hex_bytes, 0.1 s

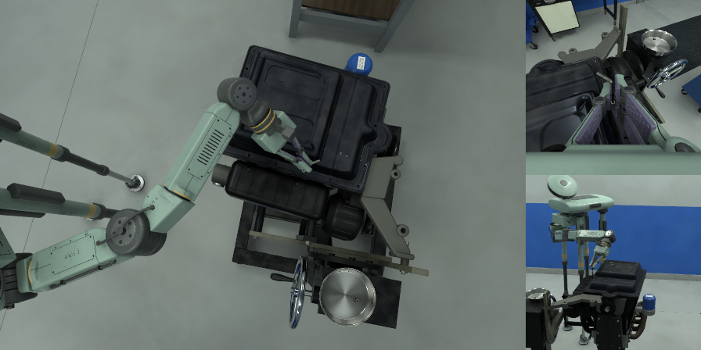R 100 851 176, 64 60 -48, -60 0 -80, 4. Camera 1885, 0 99 17, 100 0 0

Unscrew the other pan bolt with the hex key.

7F07FC80D800800800FFF
